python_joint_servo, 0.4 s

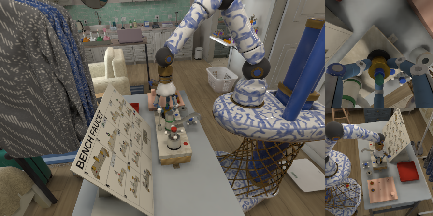R joints 17 28 36 112 -22 48 -174, 471 86 98, -1 -1 -100, -91 -41 1, 34, tips 0 -24 145, 22 13 146, -22 13 145. Torso joints 519. Base. Camera 446 729 536, 6 -83 -56, -100 -4 -4
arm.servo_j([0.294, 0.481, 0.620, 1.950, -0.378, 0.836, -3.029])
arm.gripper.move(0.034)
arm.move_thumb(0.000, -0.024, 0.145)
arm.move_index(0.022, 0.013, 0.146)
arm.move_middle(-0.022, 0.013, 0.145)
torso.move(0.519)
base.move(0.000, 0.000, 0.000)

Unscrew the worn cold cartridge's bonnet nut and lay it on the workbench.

arm.servo_j([0.486, 0.558, 0.875, 1.954, -0.556, 0.889, -3.029])
arm.gripper.move(0.019)
arm.move_thumb(0.000, 0.001, 0.132)
arm.move_index(-0.013, -0.004, 0.123)
arm.move_middle(0.011, -0.005, 0.123)
